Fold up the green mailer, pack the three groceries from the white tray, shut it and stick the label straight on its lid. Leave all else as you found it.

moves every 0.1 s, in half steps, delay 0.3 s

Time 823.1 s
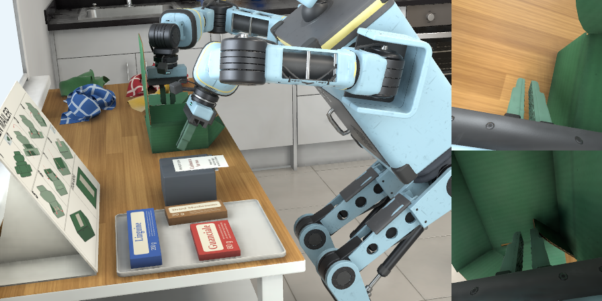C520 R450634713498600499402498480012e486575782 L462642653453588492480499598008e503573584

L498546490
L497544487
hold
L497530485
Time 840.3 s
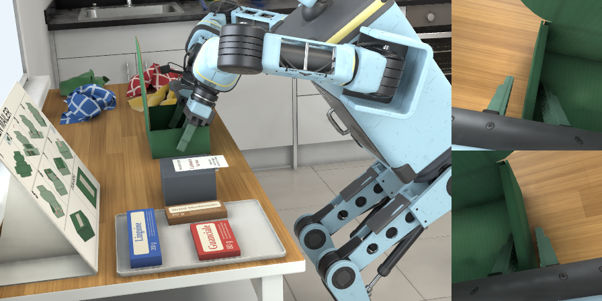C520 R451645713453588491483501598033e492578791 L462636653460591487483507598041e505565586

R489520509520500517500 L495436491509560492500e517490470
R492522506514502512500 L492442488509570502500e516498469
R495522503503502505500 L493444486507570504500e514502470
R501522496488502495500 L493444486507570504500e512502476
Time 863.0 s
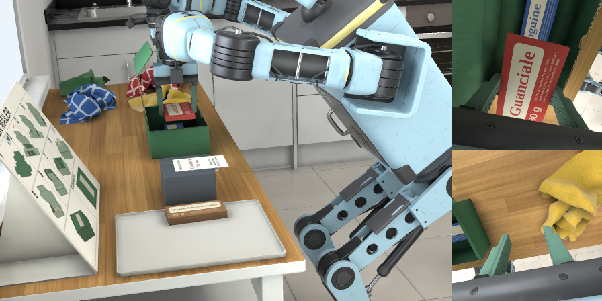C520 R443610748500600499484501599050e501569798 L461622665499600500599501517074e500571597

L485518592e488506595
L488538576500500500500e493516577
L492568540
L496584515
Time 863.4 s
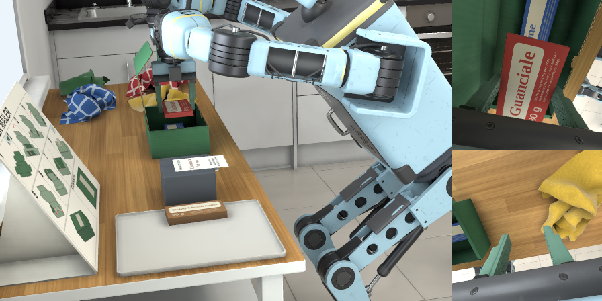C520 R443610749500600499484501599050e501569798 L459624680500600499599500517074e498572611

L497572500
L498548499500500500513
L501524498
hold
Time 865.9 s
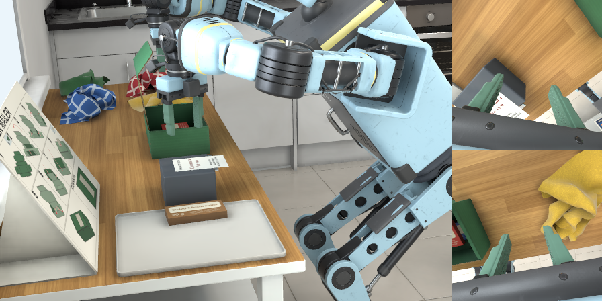C520 R443610748500600499484501599050e501569798 L470617606500600500566500575069e526571553

L516498378500432500500e566506459
L515498379500432500500
L515498379500432500500
L514498387501436498500
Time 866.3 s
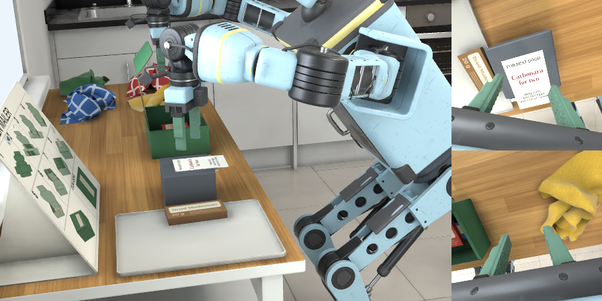C520 R443610748500600499484501599050e501569798 L473617580500600500520500598069e541573543

L509498430498462499500
L504500477498486499500
L500500500
hold
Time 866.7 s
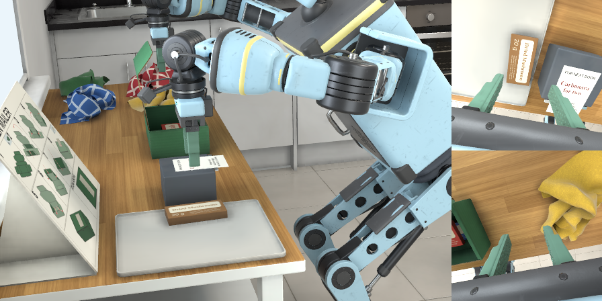C520 R443610748500600500484500599050e501569798 L476616558500600500478500597069e550576538

L500506500
L499536502
L499572502e507518495
L497590500e507520495
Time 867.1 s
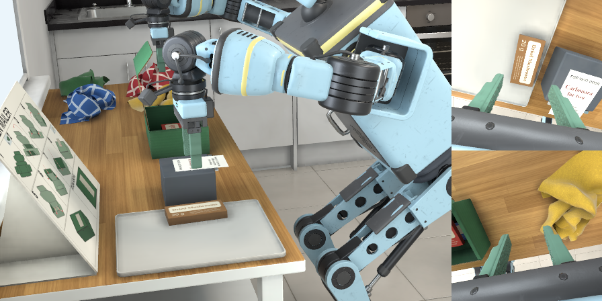C520 R443610748500600499484501599050e501569798 L476617558500600500477500597069e550576538

L498588499
L500578500
L500566500
L500548500
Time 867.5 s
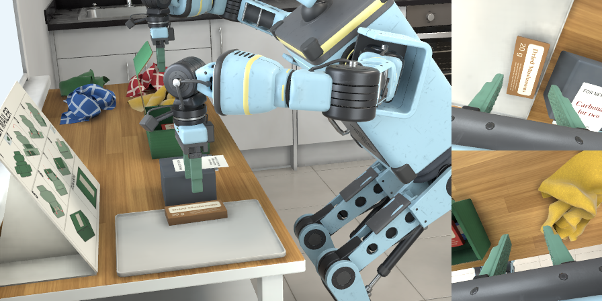C520 R443610748500600499484501599050e501569798 L476636558501600500478500597069e550580537

L500536500
L500518500
L500508500499500502500
L500508500499500502460
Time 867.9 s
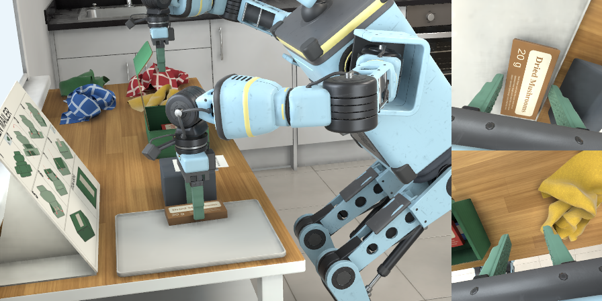C520 R443610748500600499484501599050e501569798 L476645558501600500478500597069e550584537

L500508500498500499460
L501508498498500499460
L501508496498500499490
L501508496498500499490
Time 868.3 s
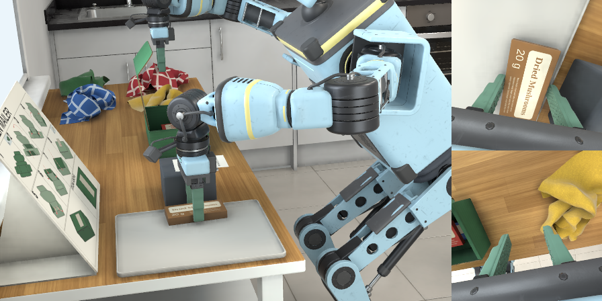C520 R443610748500600499484501599050e501569798 L476645559500600501478499598059e551584537

L501508496498500499490
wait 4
L503456497
L501406498498502499500e499466502
L497382516499508502500e491456508
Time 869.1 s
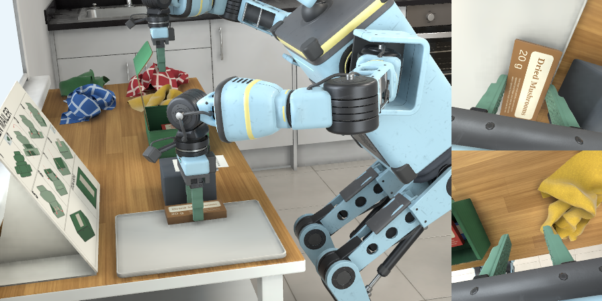C520 R443610748500600499484501599050e501569798 L476645559499600501478499598058e551584537

L498396537498518499500
L492436569498542499500
L487474596500564500500
L486494613500574500500e447484529
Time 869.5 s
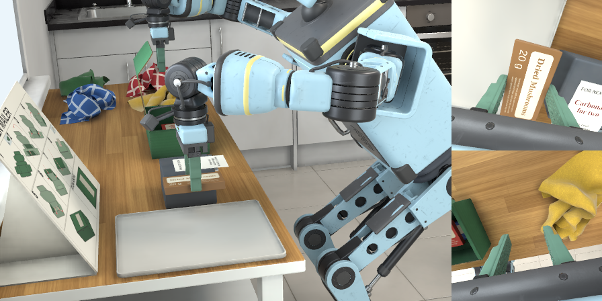C520 R443610748500600499484501599050e501569798 L476624562500600500484500599058e549577538

L485498618500574500500
L485498618500574500500
L486500619500574500500
L486500619500574500500e432492553
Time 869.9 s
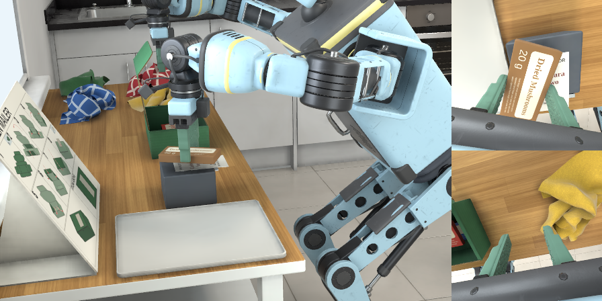C520 R443610748500600500484500599050e501569798 L472621585500600499535501594058e538574544

L485500618500574500500e434486560
Re500498500 L483498619500574500500
L485500618500572500500
L483500619502562501500
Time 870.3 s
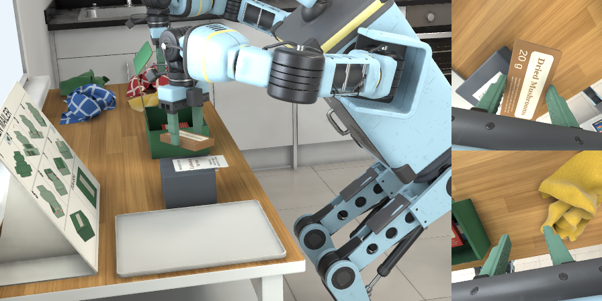C520 R443610748500600500484500599050e501569798 L469621610500600500579500561058e524572555

L483504619502546501500
L479502621502526501500
L480502624
L480504624e458494609
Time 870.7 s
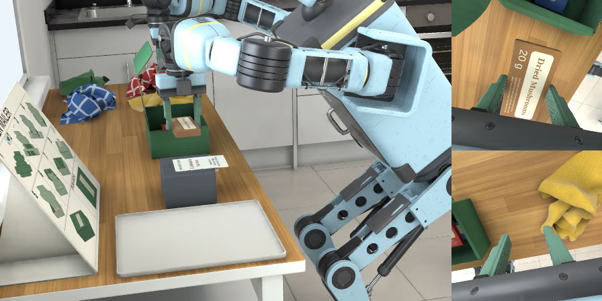C520 R443610748500600500484500599050e501569798 L465621639500600500598500518058e510571572

L482504615
L489502569
L495500525
hold
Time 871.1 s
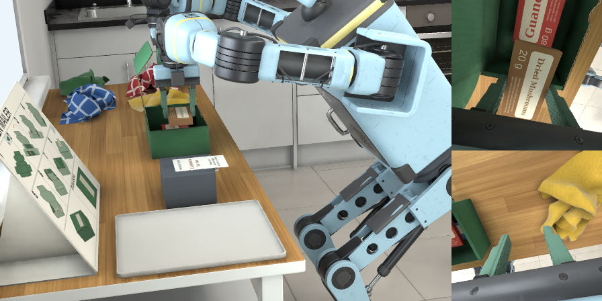C520 R443610748500600500484500599050e501569798 L462622662500600500599500516058e500571594

hold
hold
hold
L493498536498500499500
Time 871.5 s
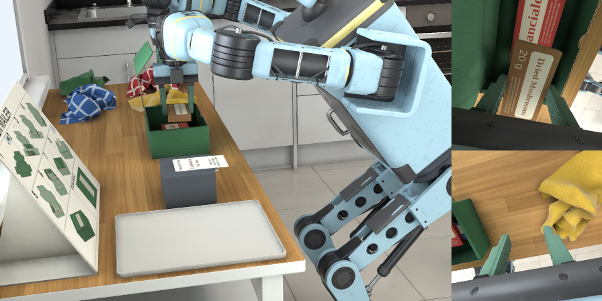C520 R443610748500600500484500599050e501569798 L461622665499600500599501516058e500571597

L486500572
L486510588
L485524577e495510574
L491548548e495522546
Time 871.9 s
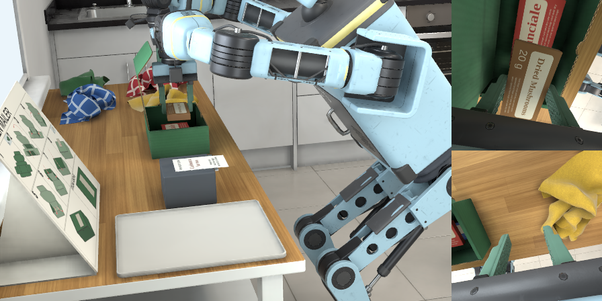C520 R443610748500600500484500599050e501569798 L459622675500600499599500516058e498571605

L496566517e493534518
L497562503e496530499
L500544500500500500514
L500520500
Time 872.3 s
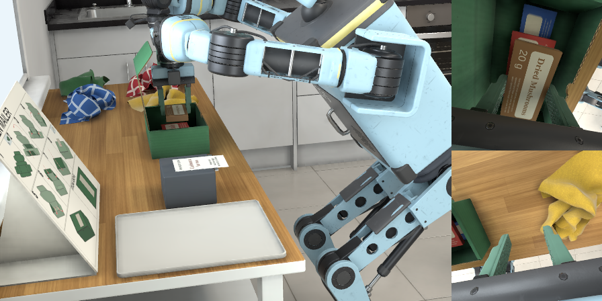C520 R443610748500600499484500599050e501569798 L458631683500600499599500516058e497576616

hold
hold
hold
hold
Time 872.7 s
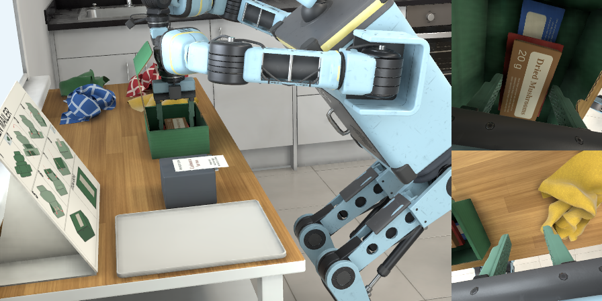C520 R443610748500600499484501599050e501569798 L458637684500600499599500516072e497579616

L500448497
L502402488500500500478
L510408451e509450452
Re501494498 L518444413e512466411
L520472386e517484386
L521490379501500498500e524496382
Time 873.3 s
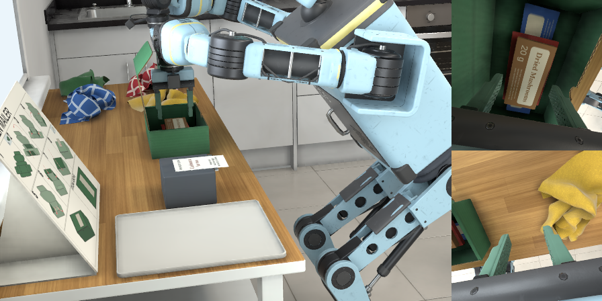C520 R443610748500600499484501599050e501569798 L458624682500600500599500516062e498572612

L519490378e532498384
L520492376503500500500e540504387
L515488379510500501500e551506386
L509484380517500501500
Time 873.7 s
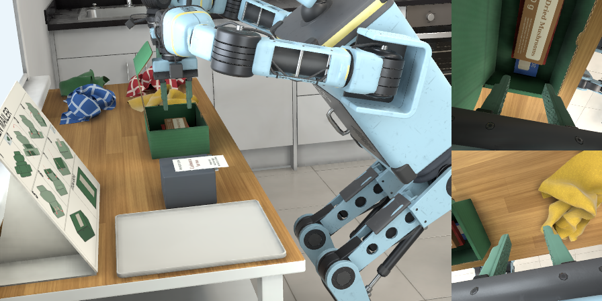C520 R443610748500600499484501599050e501568798 L462618658500600500599500516050e503569588

L505480382522500502500
L505482392520500501500
L503488432512500502500
L502496476
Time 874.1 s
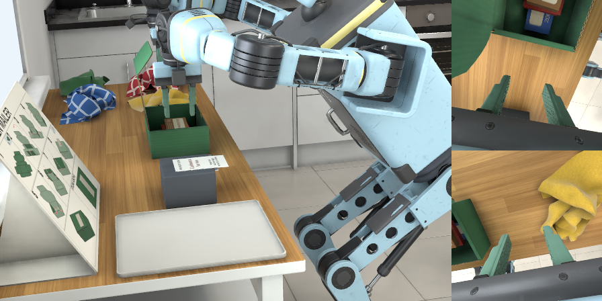C520 R443610748500600499484501599050e501568798 L465615632498600510599500516050e516572564

hold
hold
hold
B497496500
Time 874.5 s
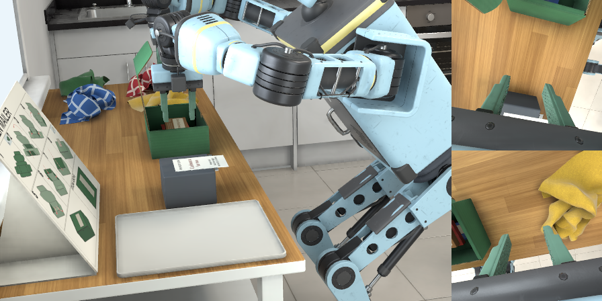C520 R443610748500600499484501599050e501568798 L465613620497598517599500516050e521574557

B491489500
B485480500
B480474500
B477470500
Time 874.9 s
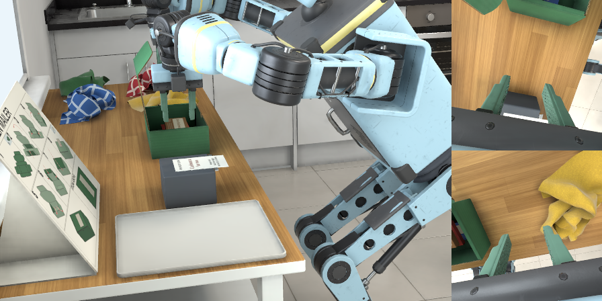C520 R443610749500600500484500599050e502568800 L466613621497598517599500517050e522574559

B476468500
B476469500
B479473500
B483478500
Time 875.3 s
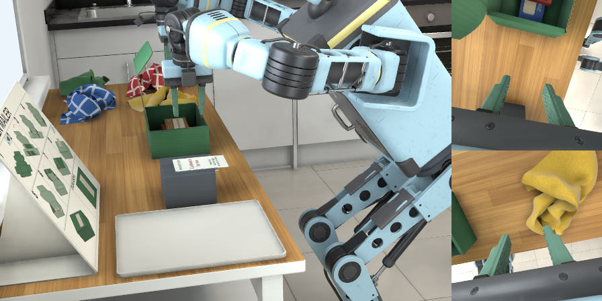C520 R450610762500600500484500599050e509568814 L472613634497599517599500516050e529574573

B489485500
B495493500
hold
hold
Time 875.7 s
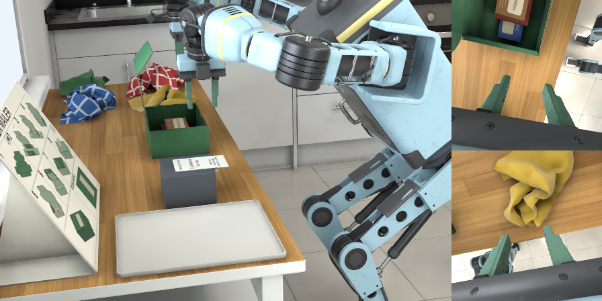C520 R457610776500600499484501599050e515568825 L479612647497599517599500517050e535574584

hold
hold
hold
hold
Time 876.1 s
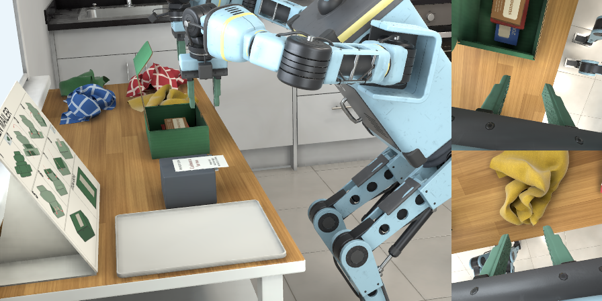C520 R457610775500600500484500599050e515568825 L479613647497599517599500517050e535574584

R483498465491470505500 L471494473509500502500
R467496430482442509500 L443488447519500503500
R460496414478430510500 L430488434522500502500
R461494415477430509500e467500462 L429490438523500504500
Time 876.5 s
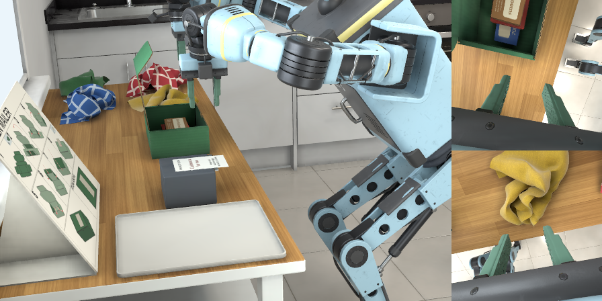C520 R456610773499600497476503597050e514568824 L477612646496598519599500516050e535575584

R463494419475430511500 L425486450526498503500e487510513
R465494421477432512500 L420486462529498503500e470506530
R468496432481440510500 L424488478530500502500e462508542
R472496443484450507500 L433492493528500500500e458506551
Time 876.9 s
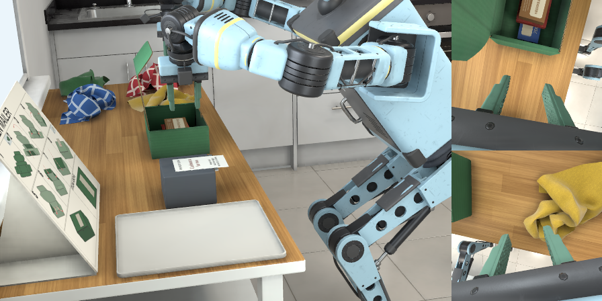C520 R447609755498598479430514570050e507568816 L462609632495593536599499517050e534578584

R473496448484454507500 L439492501527498499500
R463494448477448512500 L461494503517498501500
R451496446469442516500
R445498454469446516500
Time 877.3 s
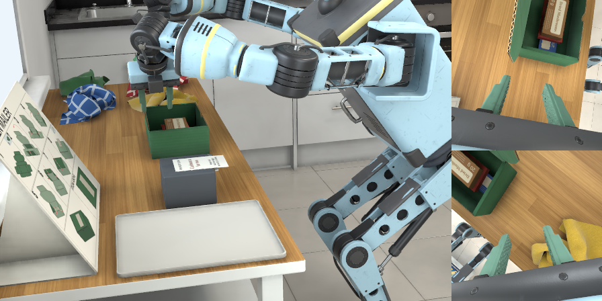C520 R442608743503595468410517539050e500570806 L448607629495585553598495517050e525579595

R447498463472454515500 L500498500500500500500
R452498473473462514500
R470500483482476509500
R490500494
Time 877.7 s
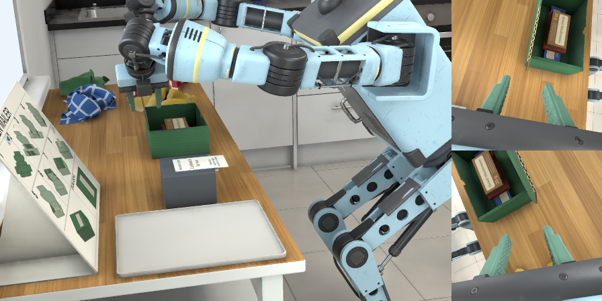C520 R432607733511587451401511498050e492576792 L445607630494582557598495517050e524579597

L500500500
hold
hold
hold
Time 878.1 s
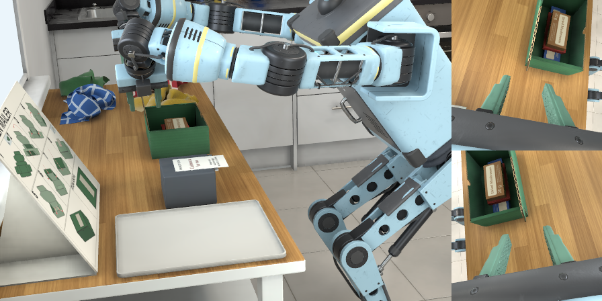C520 R427607729514582444402505483050e490577785 L445607630494582557598495517050e524579597

hold
R501498498
hold
hold
hold
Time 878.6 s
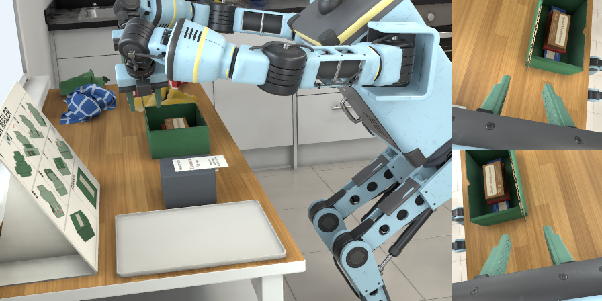C520 R427607730514582444402505483050e490577785 L445607630494582557598495517050e524579597

R503500481 L496500520
R507500461 L492500540
R510500451 L492500550
R509500455500500500470 L492500543498500499470
R507500470500500497500 L497500529501500496500
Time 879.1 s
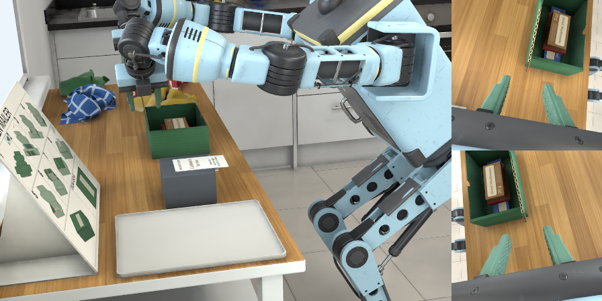C520 R427607725514582444402505483050e490577784 L444607634494582557598495517050e523580599

R505502491501500493460 L501500511502500494460
L503500500501500496469
hold
hold
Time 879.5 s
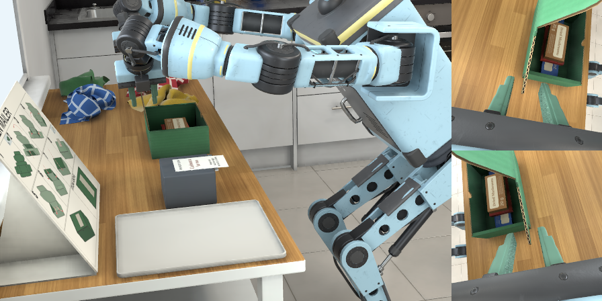C520 R429607719515582445402507483020e489577780 L443607640496582558598493517024e521580602

R501500498500502500500 L502500501500496500500
R507498501502518501500e508494540 L506500502497482500500
R516498500503534503500 L515498504496468502500
R523498501503542503500 L520498507496460502500
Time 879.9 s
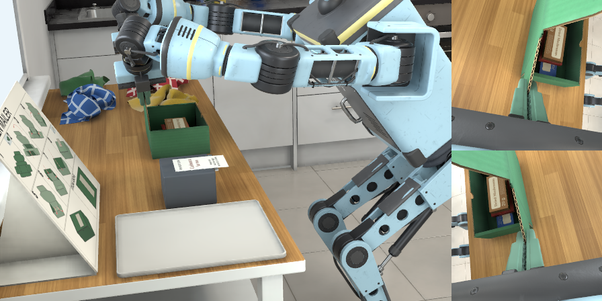C520 R429607719516582445402508483002e489577780 L444607640497582558598491517002e521580602

R528498498503550503500e527488577 L525500511496450502500
R531496494503560503500e533470572 L527500515496438502500e551482439
R533498491503566503500e535462558 L529500519496434502500e552468450
R533500489502564504500e528462539 L528502523497434503500e537468466
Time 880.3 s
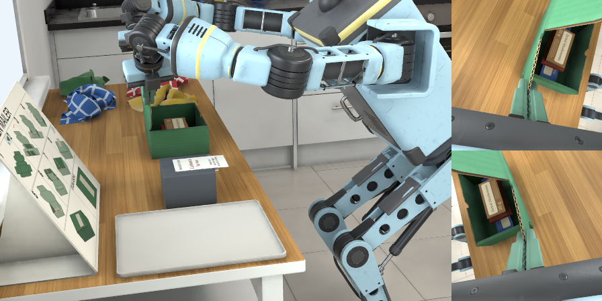C520 R432607720500583444401506509002e494576797 L447607641482583553591493541002e530581589

R531500484500562506500e520462520 L525502523496436505500e526470485
R530502483500564506500e511460499 L522504526498438506500
R527502481499564504500e500470484 L518506525499438504500e493482512
R524504478499564504500e485498472 L515506528500436506500e471506522
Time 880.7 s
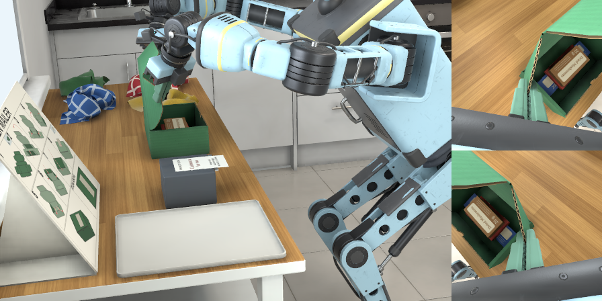C520 R439607718471583452416502553002e501568807 L452607645456583535561498579002e539574581

R521506475496566507500e470518454 L514508530501434508500e462508539
R522508474494568510500e469510440 L511510533501432511500
R519510474493566512500 L508512531503434515500
R520516480489554519500 L512518526502446523500
